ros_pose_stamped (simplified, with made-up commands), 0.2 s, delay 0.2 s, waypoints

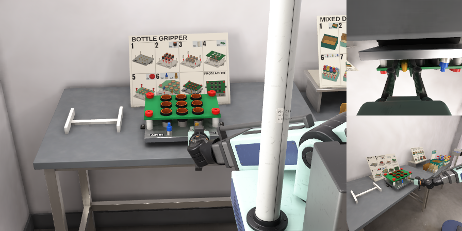R 633 269 56, 97 -2 -22, 2 100 0, 21. Camera -847 385 923, 88 -2 -48, -4 -100 -3
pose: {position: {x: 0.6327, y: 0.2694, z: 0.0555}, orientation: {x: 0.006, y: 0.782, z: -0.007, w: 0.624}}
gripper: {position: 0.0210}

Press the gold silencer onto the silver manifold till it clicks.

pose: {position: {x: 0.6326, y: 0.2694, z: 0.0578}, orientation: {x: 0.006, y: 0.787, z: -0.007, w: 0.617}}
gripper: {position: 0.0101}
